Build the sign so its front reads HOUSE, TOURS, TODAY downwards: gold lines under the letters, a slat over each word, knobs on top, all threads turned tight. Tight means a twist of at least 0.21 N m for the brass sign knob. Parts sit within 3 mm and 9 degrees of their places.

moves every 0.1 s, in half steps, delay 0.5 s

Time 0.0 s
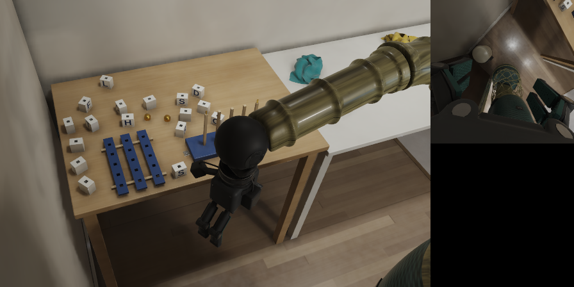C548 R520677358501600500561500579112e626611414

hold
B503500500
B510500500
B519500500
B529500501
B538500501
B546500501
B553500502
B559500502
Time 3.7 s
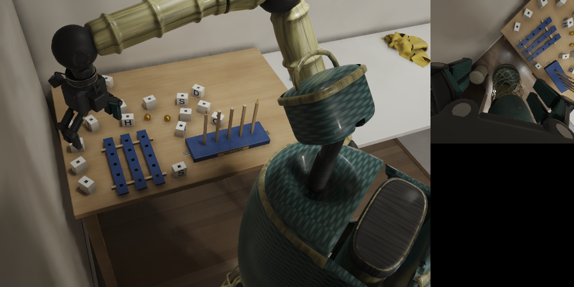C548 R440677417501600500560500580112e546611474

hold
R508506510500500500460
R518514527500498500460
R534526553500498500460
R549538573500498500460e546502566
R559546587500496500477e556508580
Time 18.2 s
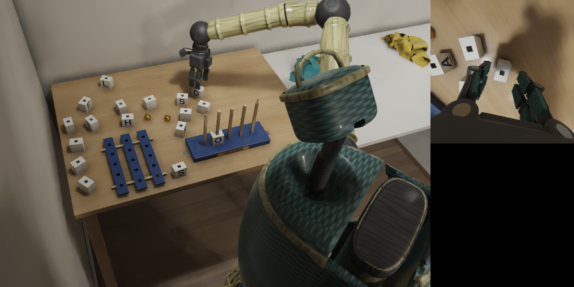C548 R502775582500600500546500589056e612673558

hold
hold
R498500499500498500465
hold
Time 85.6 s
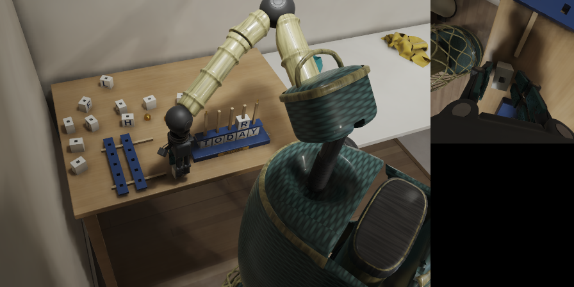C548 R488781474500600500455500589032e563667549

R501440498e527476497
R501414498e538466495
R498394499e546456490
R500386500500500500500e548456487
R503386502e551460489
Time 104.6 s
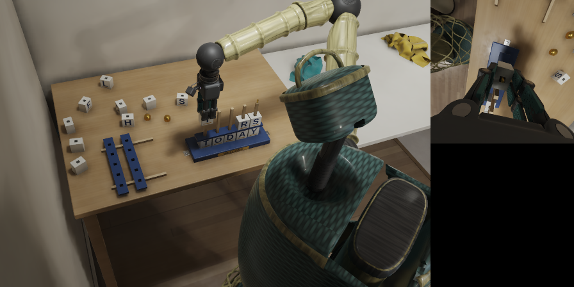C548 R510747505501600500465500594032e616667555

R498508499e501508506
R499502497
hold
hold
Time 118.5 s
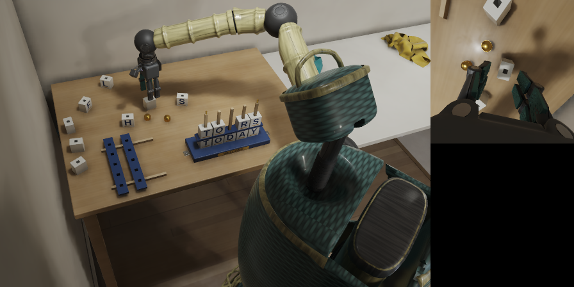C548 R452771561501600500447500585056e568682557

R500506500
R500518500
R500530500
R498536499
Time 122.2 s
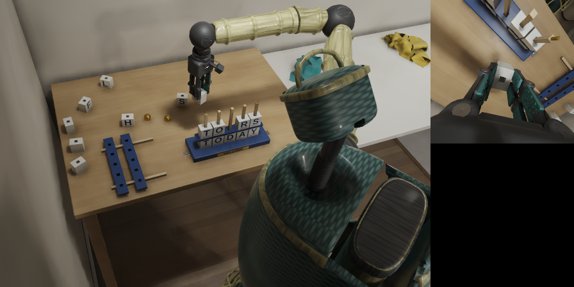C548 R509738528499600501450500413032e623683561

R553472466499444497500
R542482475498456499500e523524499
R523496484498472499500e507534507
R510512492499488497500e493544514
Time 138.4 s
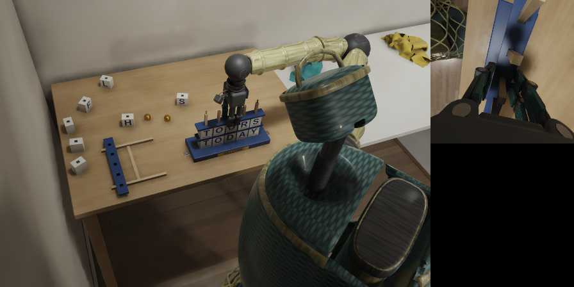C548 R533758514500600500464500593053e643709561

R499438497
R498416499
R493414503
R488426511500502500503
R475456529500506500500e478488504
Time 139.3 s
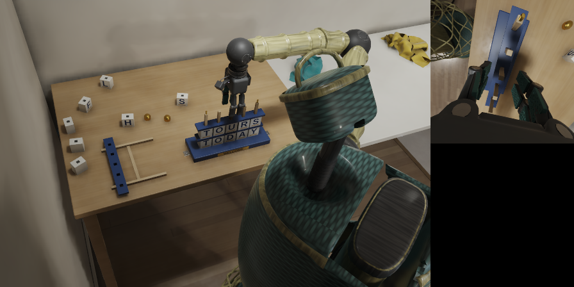C548 R532739515500600500465500593054e641703561

R426558585502518501500e453512511
R426556582502518501500e450514512
R427554581502520501500
R426556582502520501500
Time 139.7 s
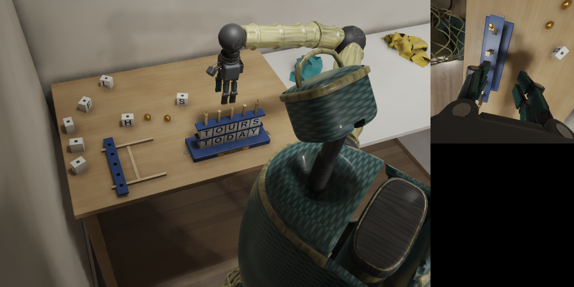C548 R522739526500600499473501596057e634703563

R427558584503518502500e445512508
R435552576503516502500e447514507
R443548565502514501500e448512505
R456542550502512501500e463512504
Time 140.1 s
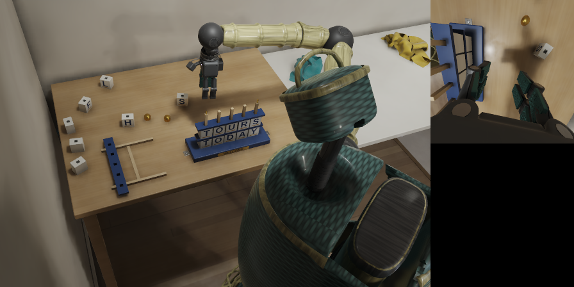C548 R504752547500600499489501599057e622706566

R470540533503508502500e476516503
R484532516503504502500
R497522505
R501510498
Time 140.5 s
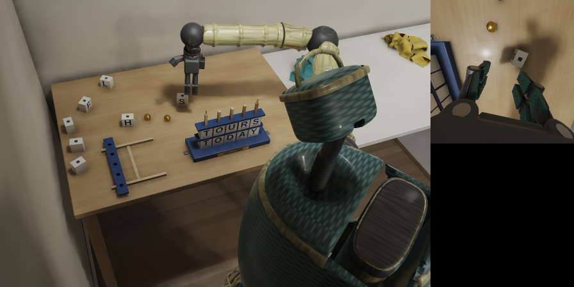C548 R490764564501600499501501600057e610708567

hold
hold
hold
R498512499
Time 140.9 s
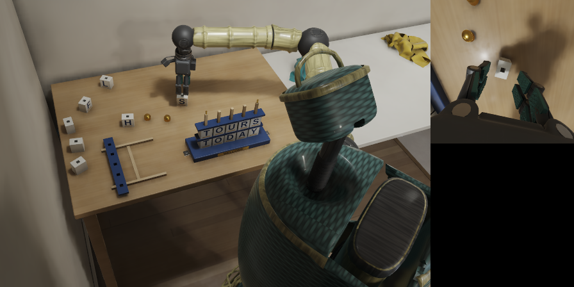C548 R486770568500600499505501600057e606710568

R498524499
R498534499500498500500
R498538499
R498532499500498500500
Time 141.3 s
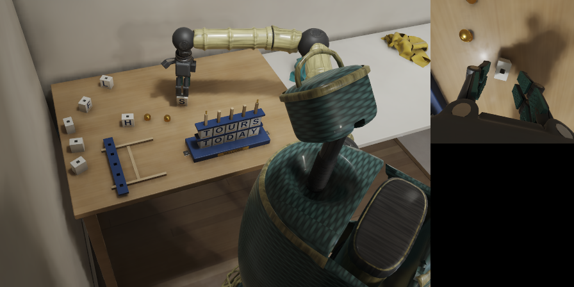C548 R486771568500600500505500600057e607710568

R498518499
R498508499
hold
hold
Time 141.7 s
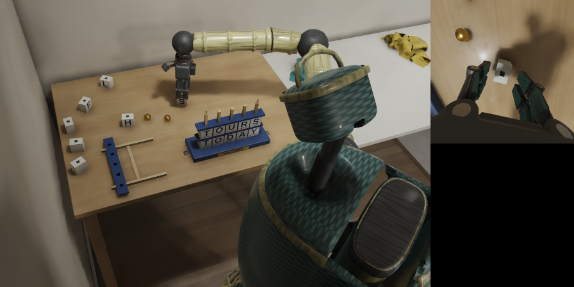C548 R486778568500600500504500600057e606712568

R499498497500500500464
hold
hold
hold
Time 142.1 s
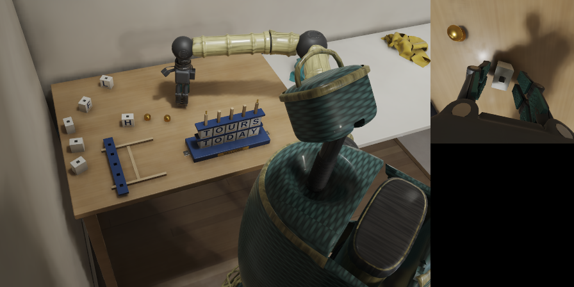C548 R486781568500600500504500600057e606713568

hold
hold
R500484500e500502500
R502468497e503496499
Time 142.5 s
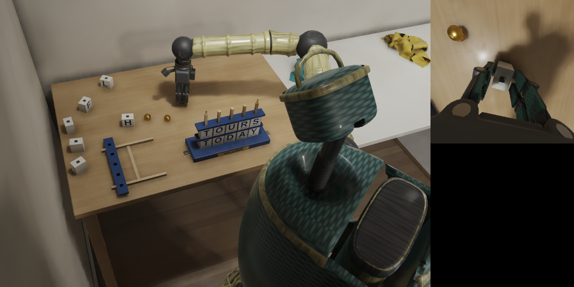C548 R486781568500600500504500600032e606713568

R515452486500496500500e516486499
R531438473501494498500e531480497
R554434454501490498500e549482495
R568434440500486500500e563486493
R577432434498486499500e567486491
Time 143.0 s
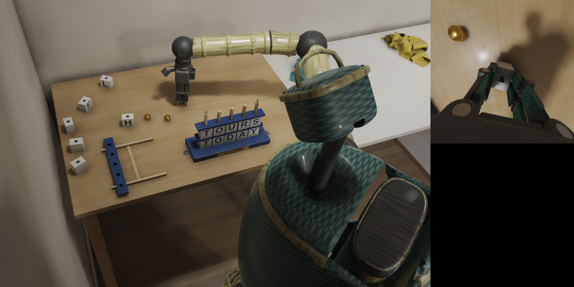C548 R486779568500600500504500600032e606713568

R578432433498486499500e568488489
R578432433498484499500e565488487
R578434433497484498500e561490486
R578432433497484498500e556494486
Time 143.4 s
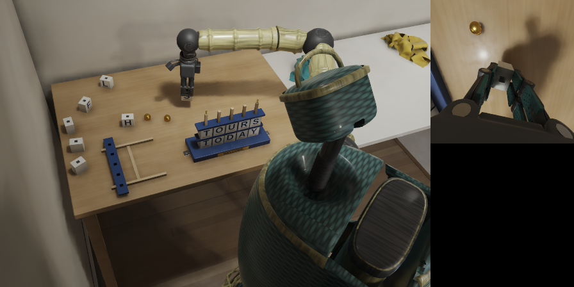C548 R494766561500600501498499600032e617709567

R576434433499484497500
R577434432499484497500
R576434433498486499500
R571438440498486499500
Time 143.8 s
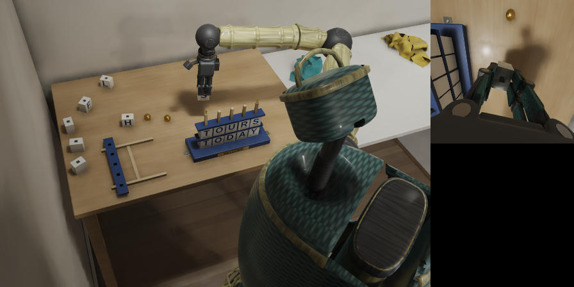C548 R512751546499600501486499599032e632706564

R564446447499488497500
R552460453498490496500
R541476462497492498500
R527502475498494499500
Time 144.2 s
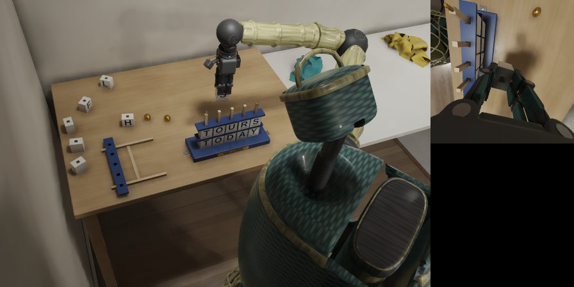C548 R529736532499600501475499597032e644705560

R516526484
R506528492498498499500
R501520498
R500510500
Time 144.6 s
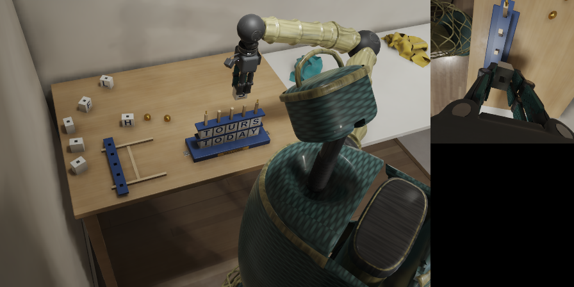C548 R542726521500600500467499594032e652704557

hold
hold
hold
hold
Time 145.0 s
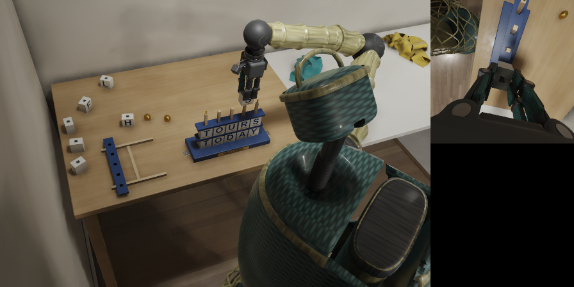C548 R545730518500600500464500593032e654706557

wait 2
R498506499500498500500
R498514499e499512502
R498516499502498501500
R500514500
R500508500
R499502497
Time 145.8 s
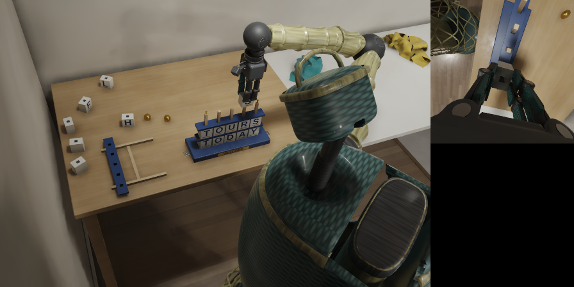C548 R545731518500600500464500593032e654706557

hold
hold
R498514499
R498532499
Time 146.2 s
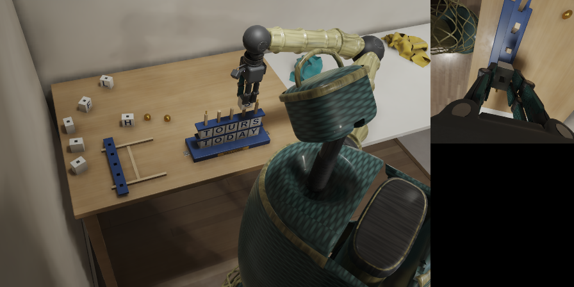C548 R545735519500600500463500593032e655708557

R500544500
R500548500
R499538497500500500500
R501522498500500500524
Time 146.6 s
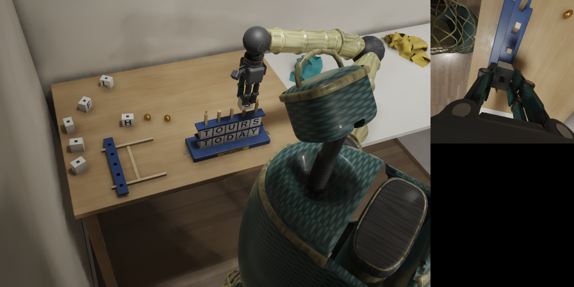C548 R545736518500600500463500593032e655708557

R500508500
R498502499
hold
hold
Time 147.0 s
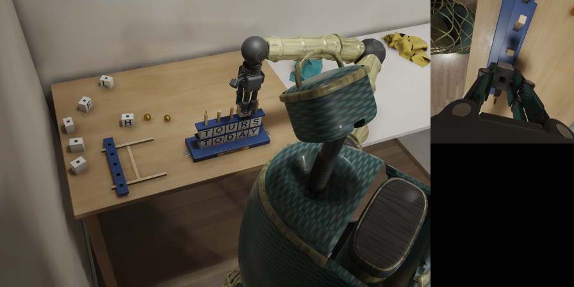C548 R545746518500600500463500593032e657711556

hold
R501484498
R499464497
R497440498
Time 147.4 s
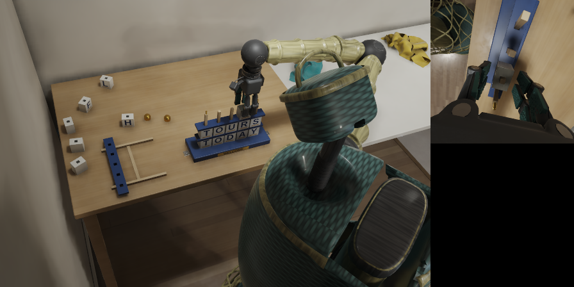C548 R545747518500600500463500593056e657711556

R493426500
R476436503498502499500
R453460504e443474519
R423496510501504498500e423480527
R400526514501506498500
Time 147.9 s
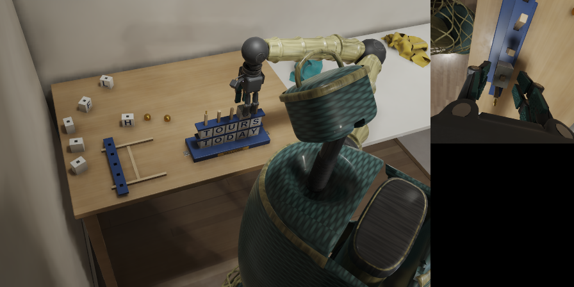C548 R545742518499600500463500593056e656709556

R390540514500508500500
R388544515502508501500
R386546513502506501500e397494519
R383546514501506503500
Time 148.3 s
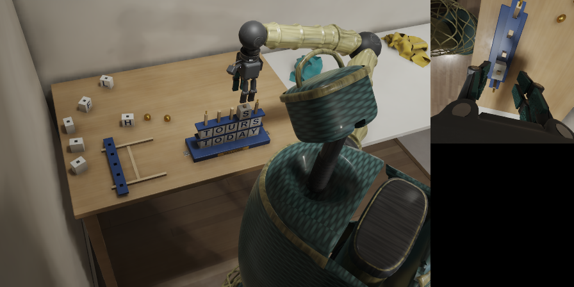C548 R537730519500600500464500593056e644703560

R382548516501508503500
R385546515502508501500e396502506
R385546515502508501500e398508503
R382548516501508503500e397510497
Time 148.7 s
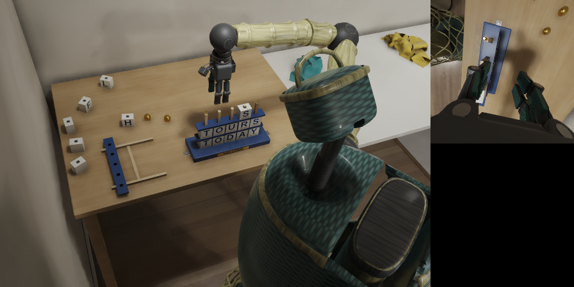C548 R514739523501600500469500595056e621700565

R385548515501506503500e402510493
R385546515502506504500e399514488
R385546515503508502500e399512484
R385546515502508501500e400514479
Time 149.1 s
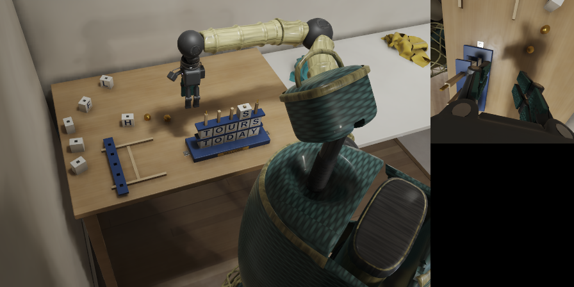C548 R488749526501600499475501597056e598700566

R395542515501506503500e408518478
R408538514502506504500e423516478
R424532511e436516480
R441524508502504501500e451516483
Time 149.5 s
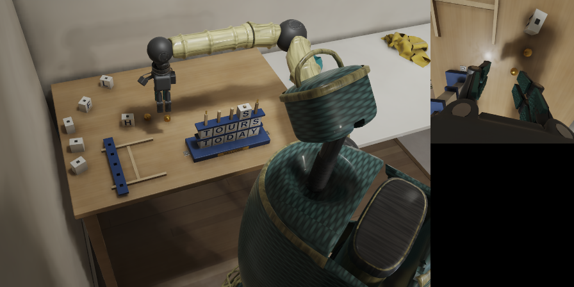C548 R459760530501600499481501598056e575702564

R462516505
R478508504
R491502503
hold
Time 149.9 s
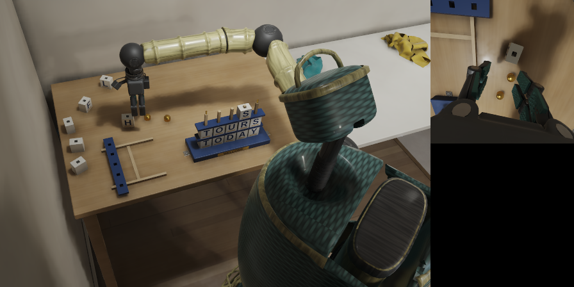C548 R441768532501600499485501599056e556706559

R500500500
hold
hold
R500510500
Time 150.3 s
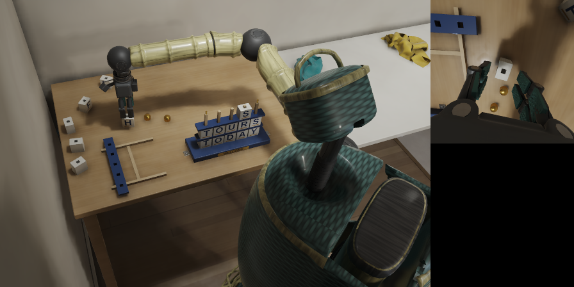C548 R433771533501600500486501599056e551707557

R500524500
R500536500
R502540501e501524503
R502532501
R500520500
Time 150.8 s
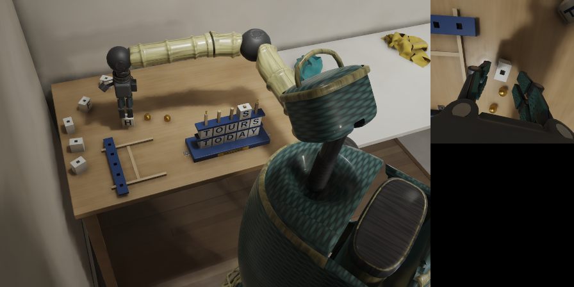C548 R433771534500600500486500599056e551707557

R500506500
hold
R500500500500500500466
hold
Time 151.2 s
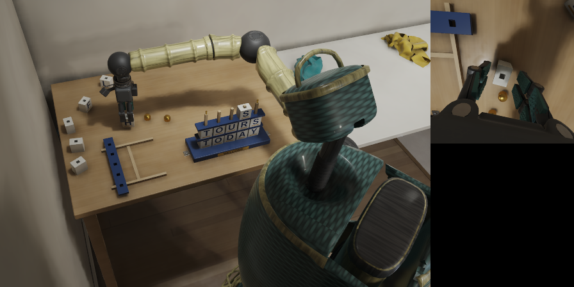C548 R433780534500600500486500599056e551712557

hold
hold
hold
hold
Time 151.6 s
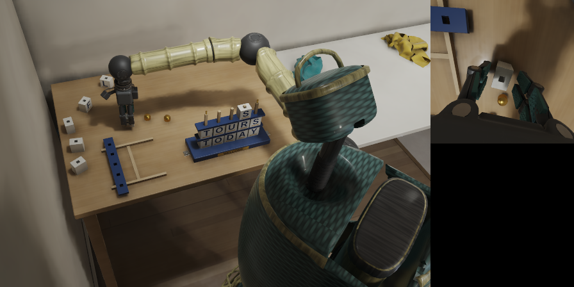C548 R433781534500600500486500599056e551712557

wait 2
R501484498
R504466498
R521448490502498501500e520478506
R543438481500496500500e540474513
R570430473500494500500e558468518
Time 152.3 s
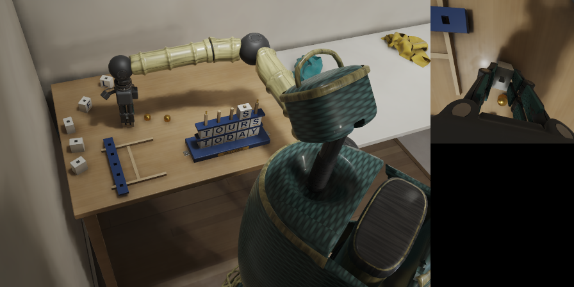C548 R433781534500600500486500599032e551712557

R589428467500492500500e577466522
R598430461498492499500e581466520
R599430462498492496500e581470517
R598430461499492497500e574472512
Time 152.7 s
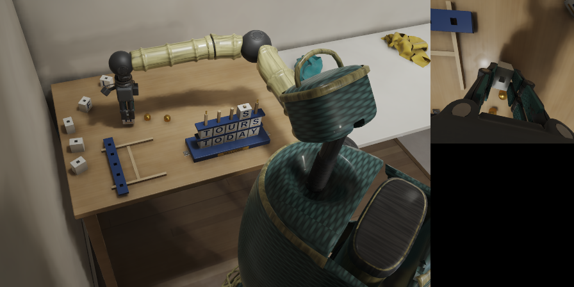C548 R436773533500600500485500599032e556707558

R599430459499492497500e574474510
R601428460498492499500e576474506
R599430462497492498500e577476505
R599430462498490496500e572476501
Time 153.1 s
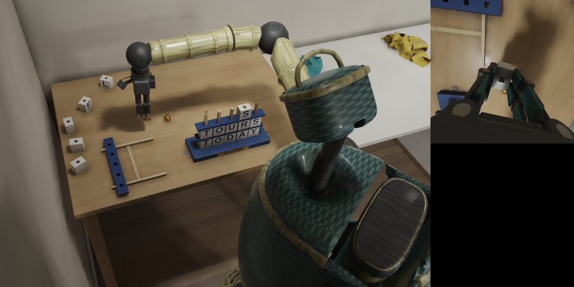C548 R456757526499600501480499598032e573700563

R598430461499490497500e569478499
R591434463499492497500e564480498
R583442465499494497500e557486498
R569454470498494499500
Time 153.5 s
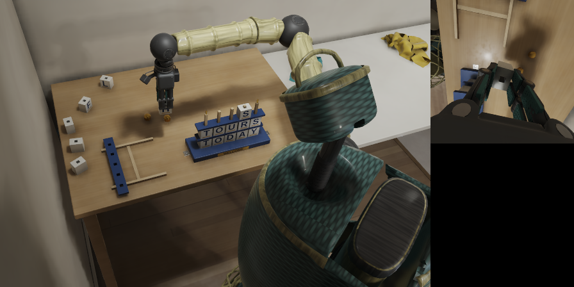C548 R478742517499600501474499596032e590694565

R556470478
R537498485499498497500
R521522490499498497500
R509530494
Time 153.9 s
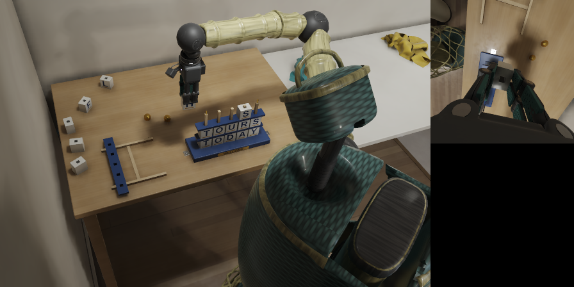C548 R500726508499600501467499594032e605690564

R501522498
R501510498
hold
hold
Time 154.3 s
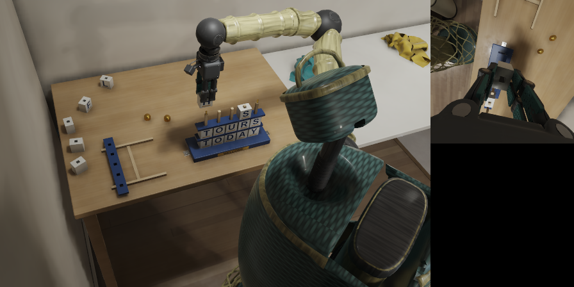C548 R509724505500600501465499594032e612690564

hold
hold
hold
hold
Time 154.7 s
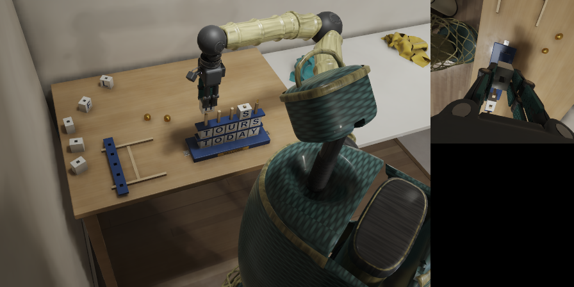C548 R510728505500600500465500594032e613691564

R498510499
R497522501
R497526501e499516504
R498522499
R499518497
R498514499
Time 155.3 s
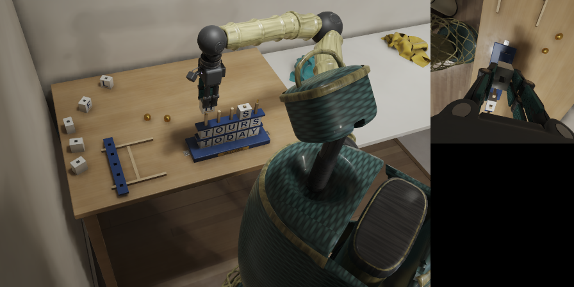C548 R510729505500600500465500594032e612691564

hold
hold
hold
R501514498
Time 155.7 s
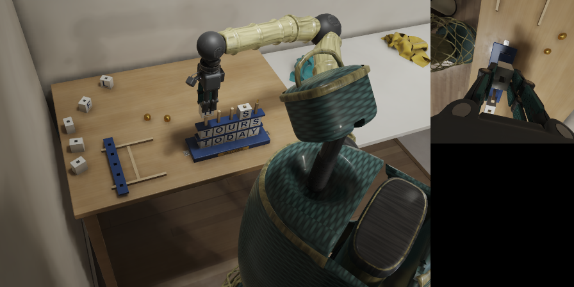C548 R510734505500600500465500594032e612694565

R501532498
R498544499
R498548499e501526506
R498538499
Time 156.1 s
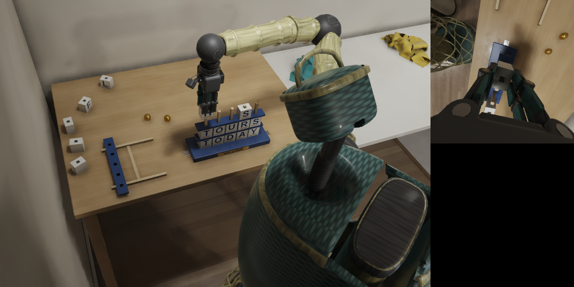C548 R510735505500600500465500594032e612694565

R500524500499500502524
R499510497
R499502497
hold
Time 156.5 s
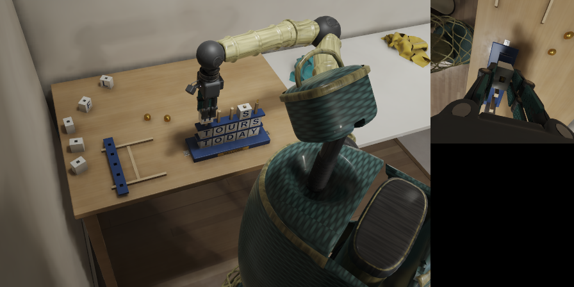C548 R510744505500600500465500594032e613698566

hold
hold
R501484498
R498466499
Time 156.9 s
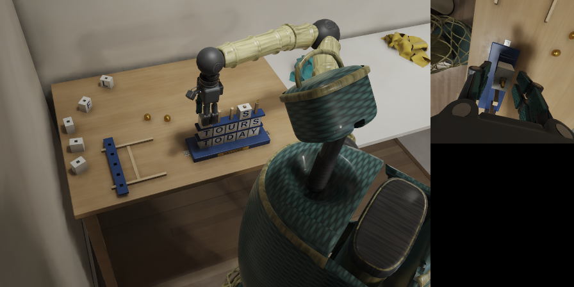C548 R510747505500600500465500593056e613699566

R494446498
R485438497e479474495
R461454497e455480498
R435484496501502498500
R409514495501504498500
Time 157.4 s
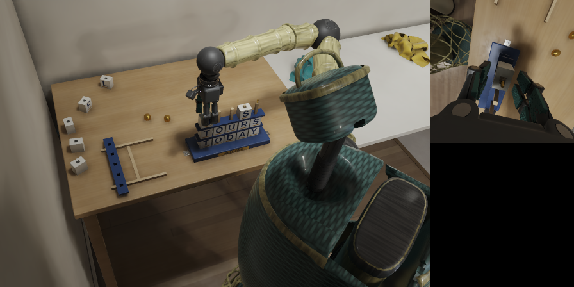C548 R510745505500600500465500594056e613698566

R391532492500504500500e397496494
R385538491e394504492
R384540492502504501500e391508488
R381540493501504503500e393508482
